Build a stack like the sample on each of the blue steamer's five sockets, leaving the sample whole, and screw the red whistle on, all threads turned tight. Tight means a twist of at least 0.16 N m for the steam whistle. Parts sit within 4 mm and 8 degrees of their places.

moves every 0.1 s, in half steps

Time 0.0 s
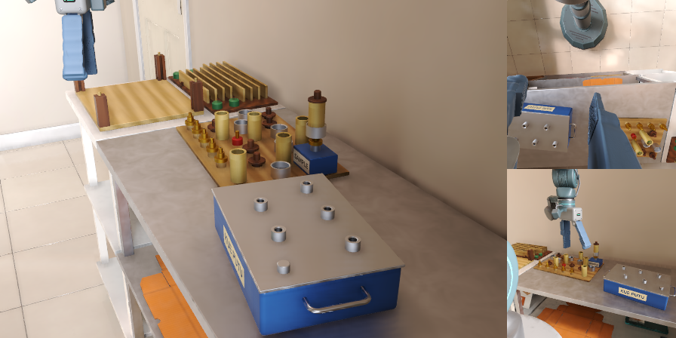C525 R427568491499600499490501600090e364445449

R499498497
B502503500
B506510500
B512519500
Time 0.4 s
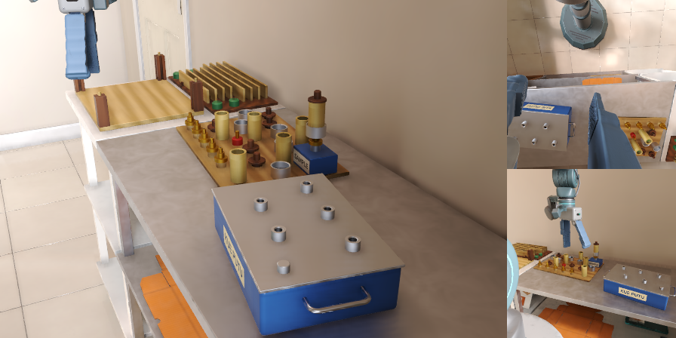C525 R428567494499600500490500600090e365445451

B518528500
B523537500
R497498503 B527545501
B531550501
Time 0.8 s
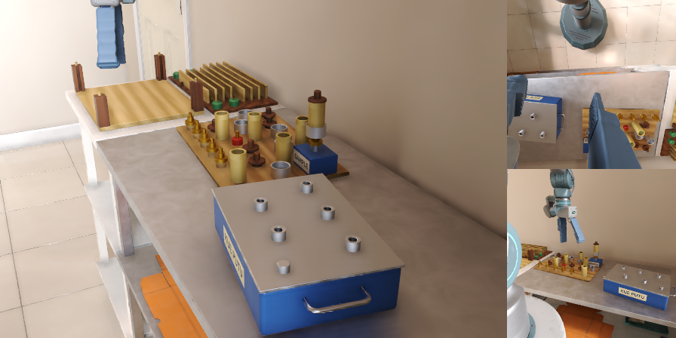C525 R437568512499600499490501600090e373445467

B534553501
B535555500
B535556500
B534555501
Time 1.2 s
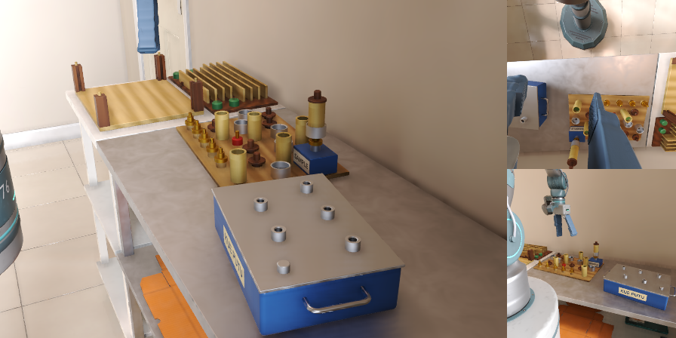C525 R450568538499600499490501599090e386445492

B532551501
B528546500
B524540500
B520532500
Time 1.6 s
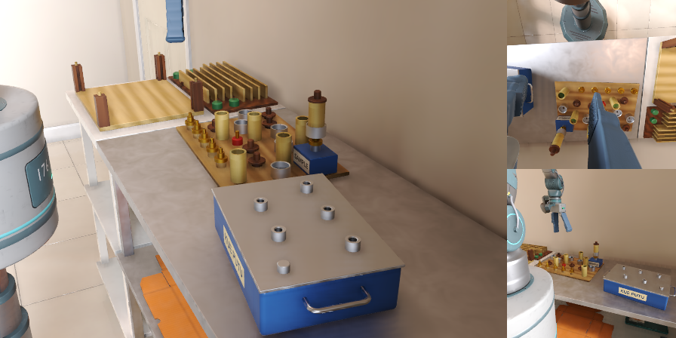C525 R458568556499600499490501599090e396445514

B515523500
B508513500
hold
hold
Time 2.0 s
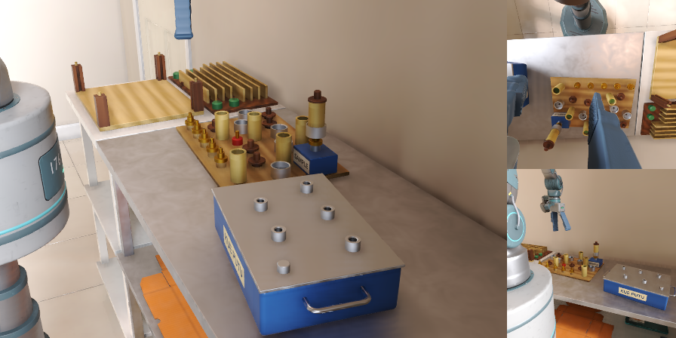C525 R462567563499600499490501599090e399445520

hold
hold
R505512504
R508526506500496500500
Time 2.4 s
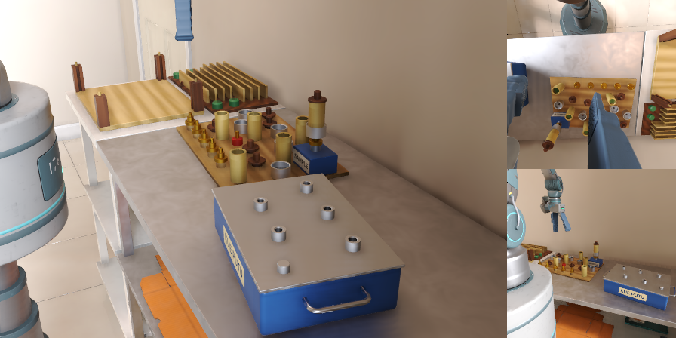C525 R462569564499600499489501599090e400445521

R515550511500492500500
R524572519501488498460
R529588523501486498460
R531592524503486499460
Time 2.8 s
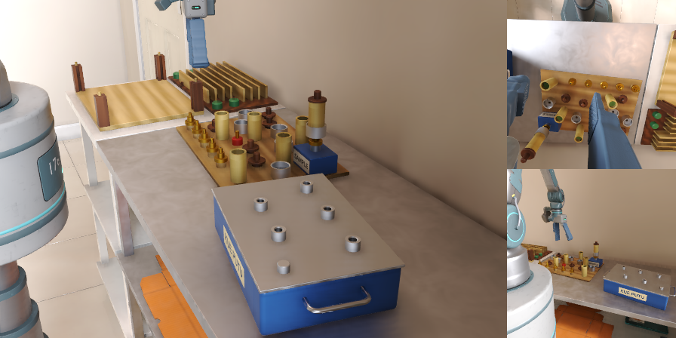C525 R468586568499600499480501598080e411452529

R526580520503486499460
R520564513501488498473
R513540510
R507524505503498499500
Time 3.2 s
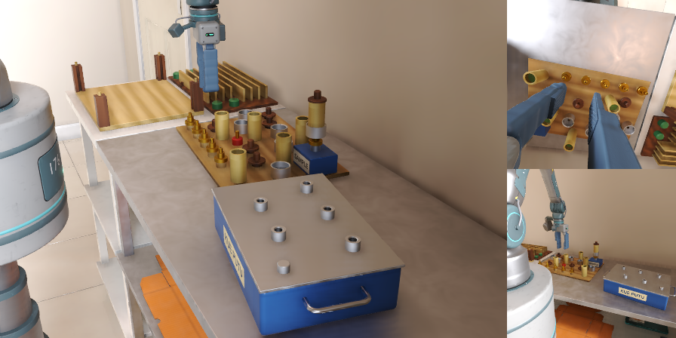C525 R472599572499600499473501596042e421461536

R502508501503498499500
hold
hold
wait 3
R497496497
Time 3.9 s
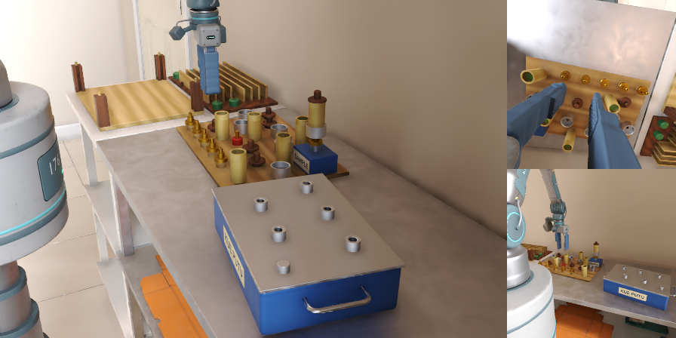C525 R472600572499600500473500596042e422462537

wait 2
R499496497
hold
R499500497
R498514499e502518501
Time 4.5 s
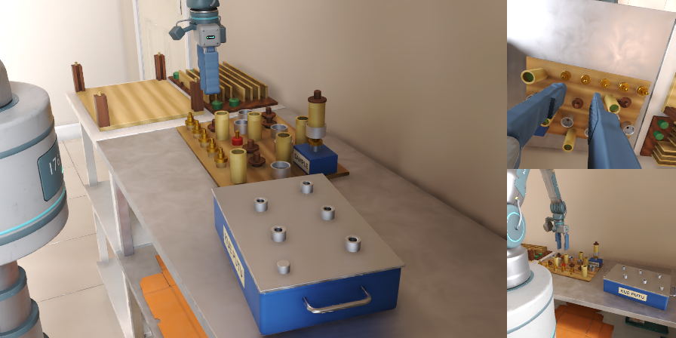C525 R472600572499600500473500596042e422462537

R498530499e502536501
R497544497e503548503
R499550497e507550505
R499546497e505548504
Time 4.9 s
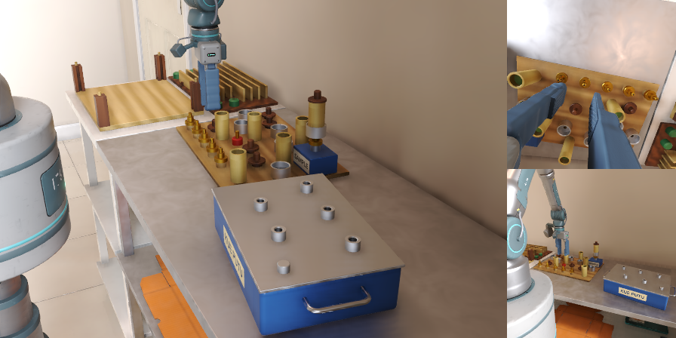C525 R472611572499600500473500596042e423471537

R498540499e502544501
R498538499e502542501
R498534499e500540500
R499520497e495532496
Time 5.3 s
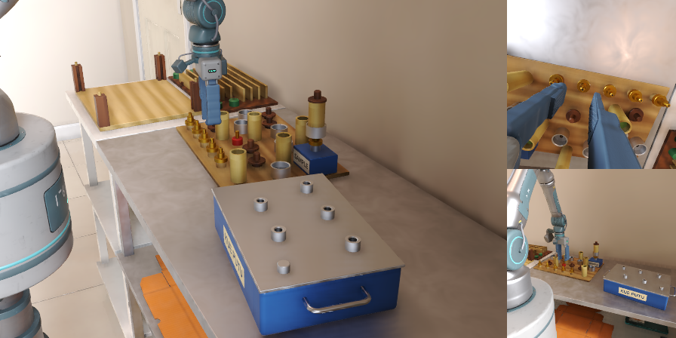C525 R472619572499600500473500596042e423480537

hold
hold
hold
hold
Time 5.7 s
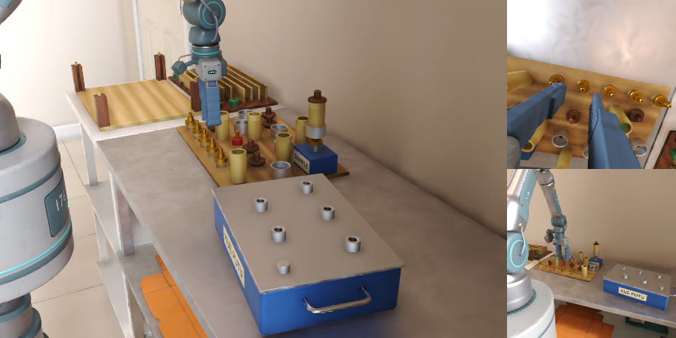C525 R472619572500600500473500596042e422482536

hold
hold
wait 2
R497510497
R497524497501500498500
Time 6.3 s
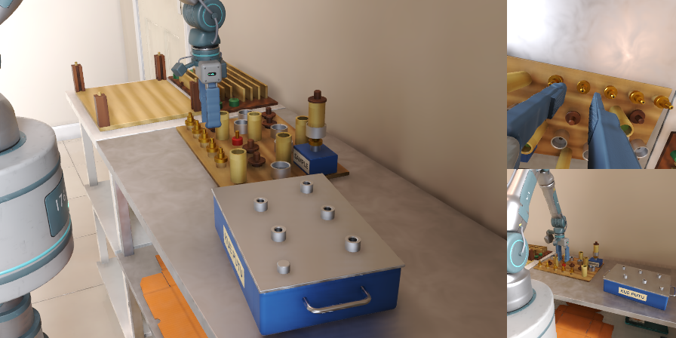C525 R472621571499600500473500596042e422482537

R499548497
R498562499
R498564499
R499552497
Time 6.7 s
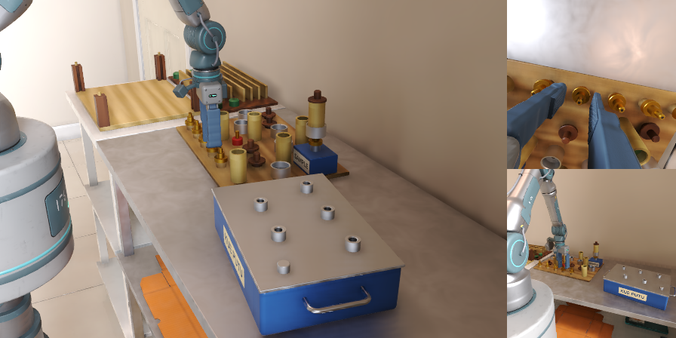C525 R472633572500600500473500596042e428489541

R500532496
R501514494
R500504496
hold
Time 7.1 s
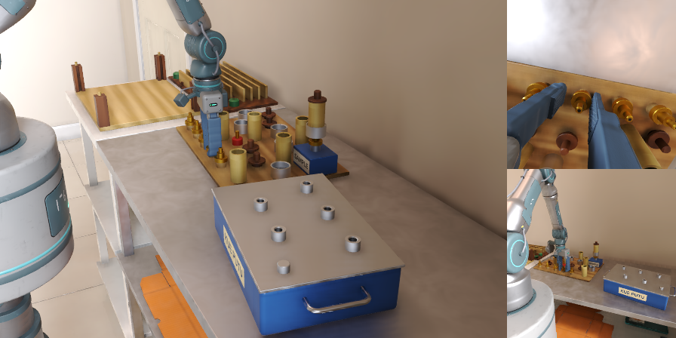C525 R473638571500600500473500596042e431492542

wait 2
R499496497500500500460
R499496497500500500460
R498498499500500500460
R498498499
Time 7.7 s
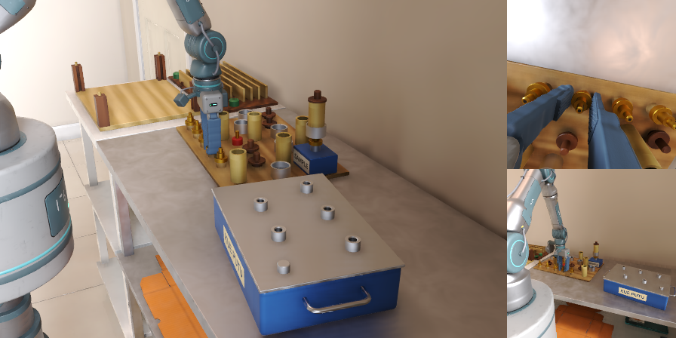C525 R473638571500600500473500596031e431492542

R498498499500500500469
hold
R499488497
R499472497
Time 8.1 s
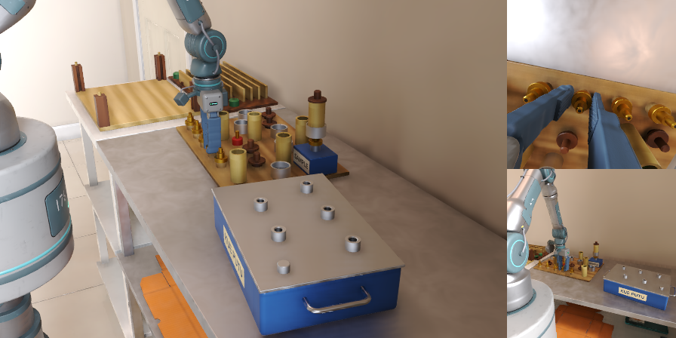C525 R473637571500600500473500596030e430492542

R501444494
R502412486
R512396466
R526400439
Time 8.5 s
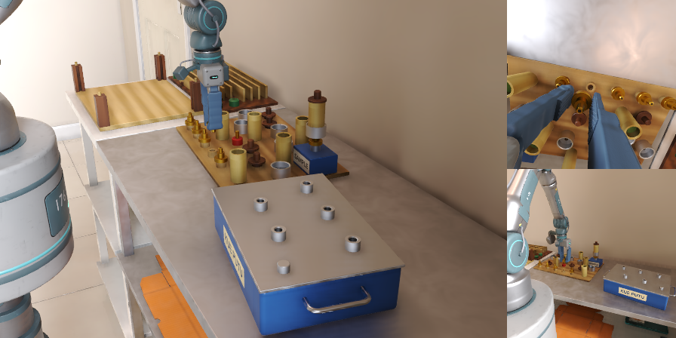C525 R474621568501600501473500596030e423482535

R539418414
R546440398
R550462389
R554476384
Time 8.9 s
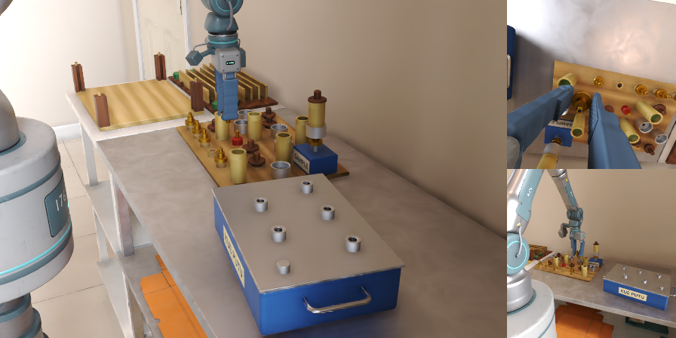C525 R485607544500600501473499596030e421475521

R555486382496500498500
R556494380
R556498380
R556500380
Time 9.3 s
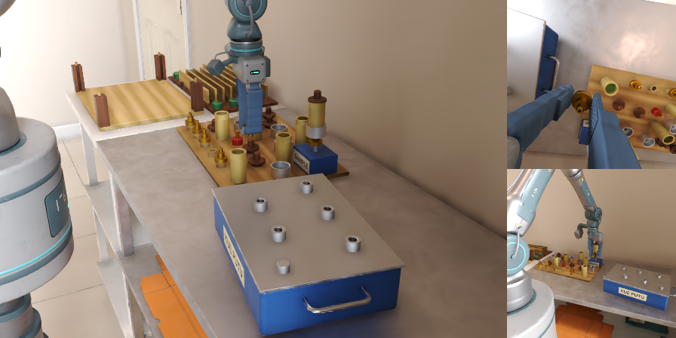C525 R498606519500600501473499596030e427477509

R555500382
R555498382
R555498382
R555500382
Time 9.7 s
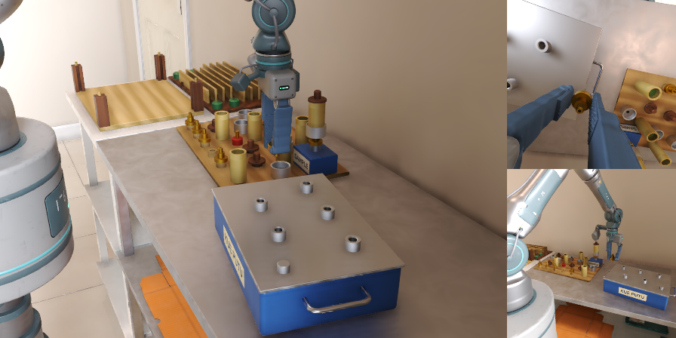C525 R510606494500600501473499596030e433481498

R555500382
R555498382
R555498382
R554498384
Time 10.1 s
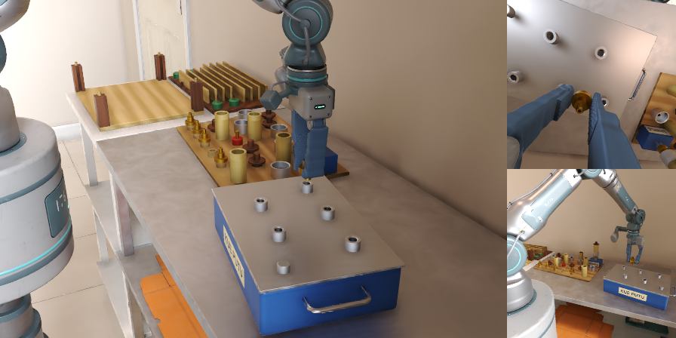C525 R522606468500600501473499596030e441490485

R554500384
R554498384
R550502393
R544508408
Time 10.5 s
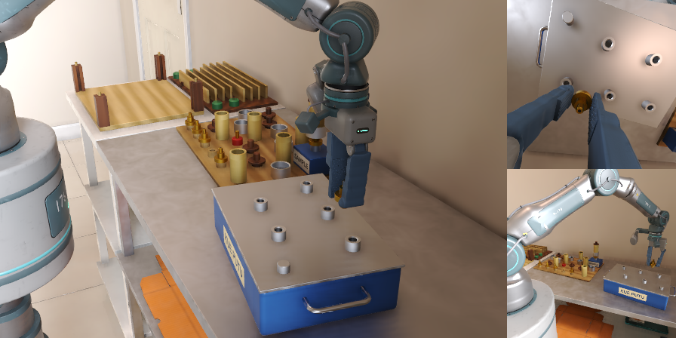C525 R534606444499600501473499596030e449504473

R531516433
R516522463
R506518487
R501508498
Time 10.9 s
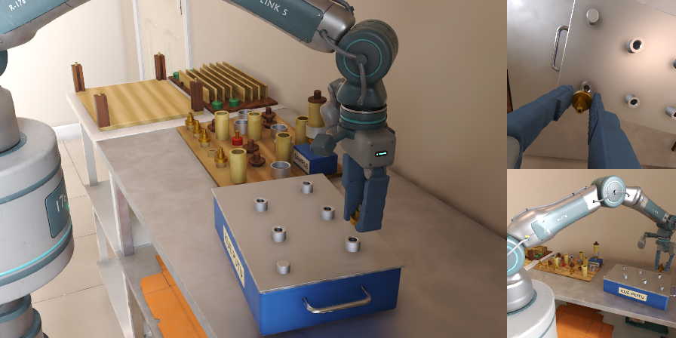C525 R538611437500600500473500596030e453513467

hold
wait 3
R498496506
hold
R498496506
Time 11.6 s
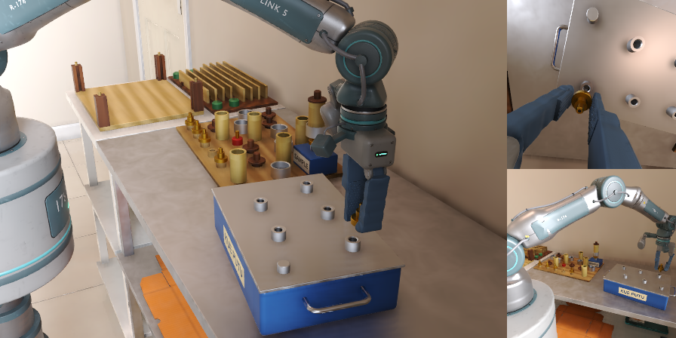C525 R538611437500600500473500596030e453513468

hold
hold
hold
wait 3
R487502501501500498500
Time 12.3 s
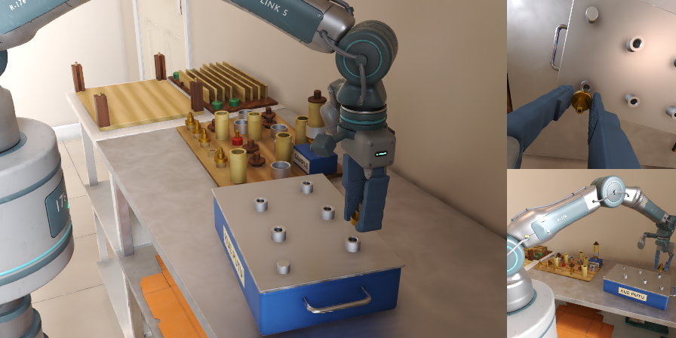C525 R538611437500600500473500596030e453513468

R478508499
R483510499501500498500
R491514501
R496518500
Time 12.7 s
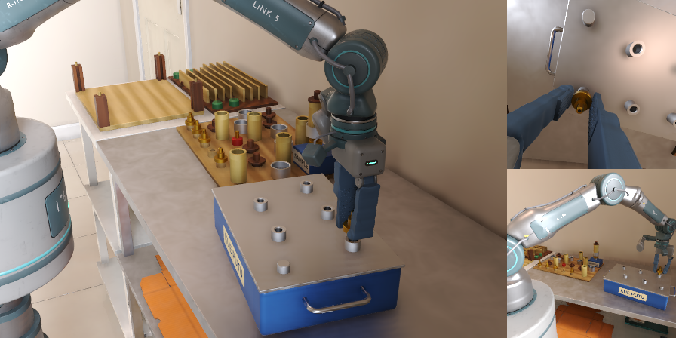C525 R535615437501600501473499596030e452511467

R497516501
R497514501
R497510501
R497504501
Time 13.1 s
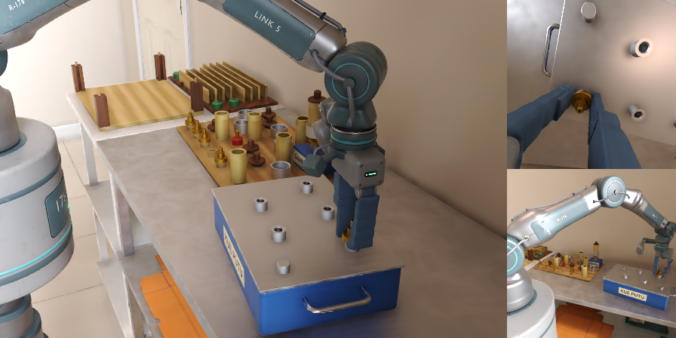C525 R535618437501600501473499596030e453513467

hold
hold
R497498503500500500511
hold
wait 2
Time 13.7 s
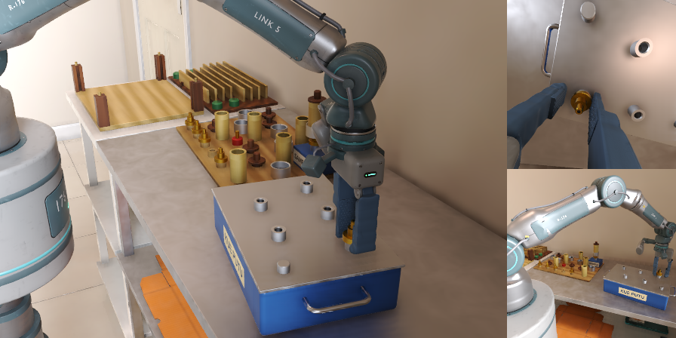C525 R535618437501600501473499596041e453513467

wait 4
R498494504
R498488506
R496474505
R496456505
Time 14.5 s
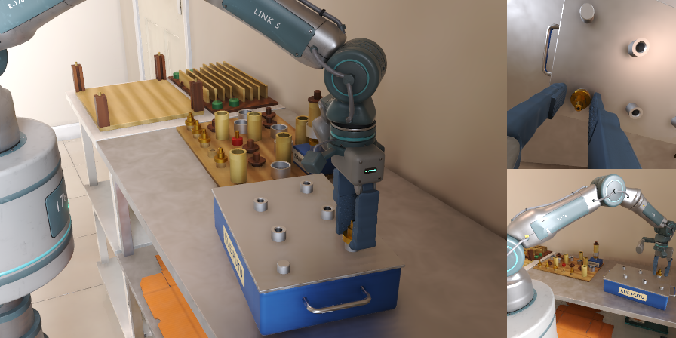C525 R535616437501600501473499596041e452512467

R491438516
R484430532
R467448566
R452474597
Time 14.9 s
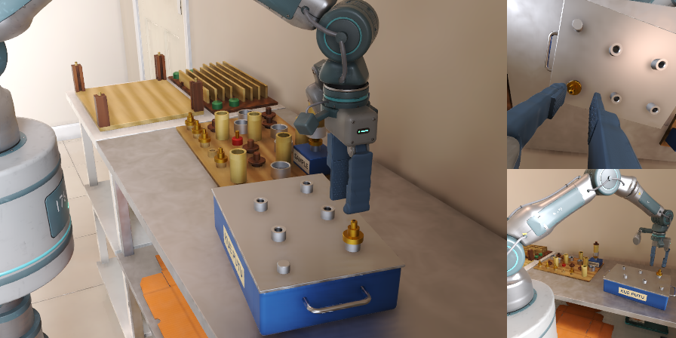C525 R531604445501600501473500596041e447501472

R444496615
R442508621
R442514621
R442514621
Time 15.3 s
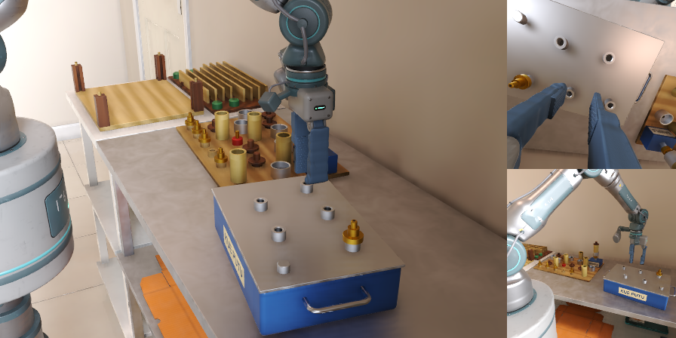C525 R519605470502600500473500596041e439488485

R442512621
R441512623
R441512623
R442514621
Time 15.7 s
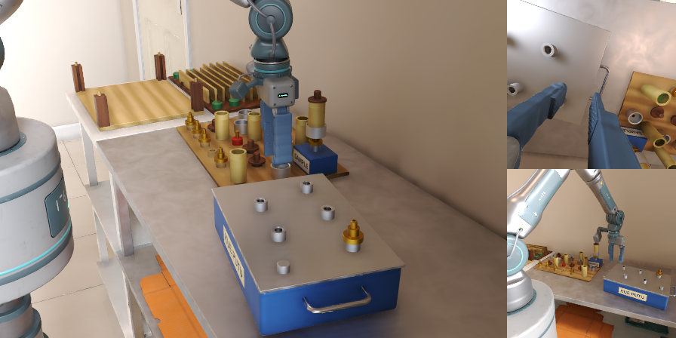C525 R507609496502600500473501596041e433481498

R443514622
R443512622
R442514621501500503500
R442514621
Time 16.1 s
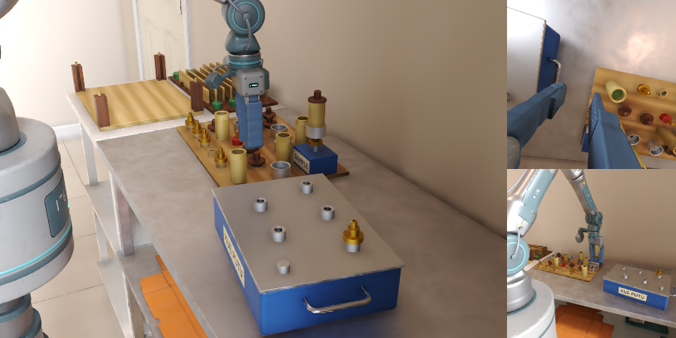C525 R494612522501600499473501596041e428478510

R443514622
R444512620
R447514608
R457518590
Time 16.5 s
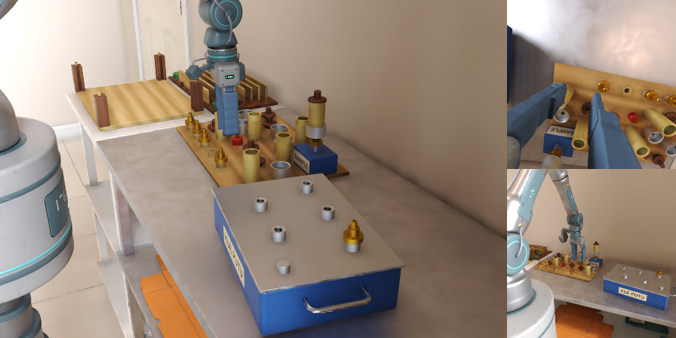C525 R482615548501600499473501596041e424478523

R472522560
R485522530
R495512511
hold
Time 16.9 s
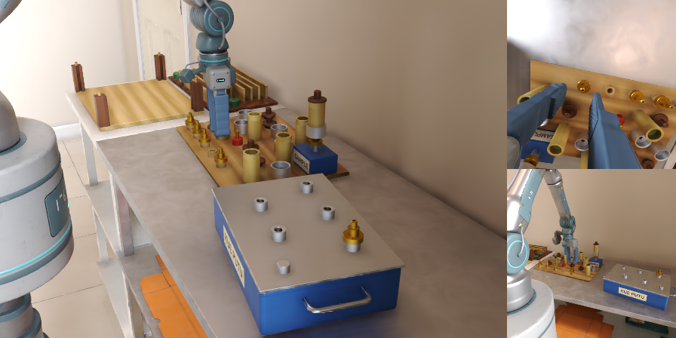C525 R478620556501600499473501596041e425481529

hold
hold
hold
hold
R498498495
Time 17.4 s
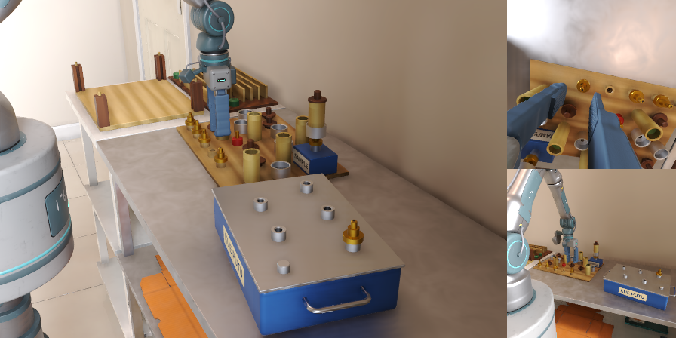C525 R478620557500600500473500596041e425480529

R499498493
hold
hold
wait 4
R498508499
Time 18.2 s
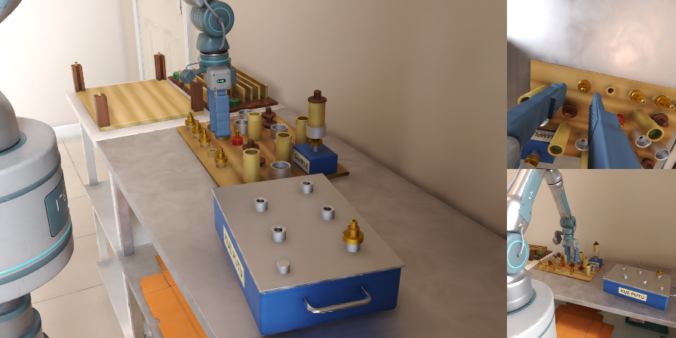C525 R479620556500600500473500596041e425480529

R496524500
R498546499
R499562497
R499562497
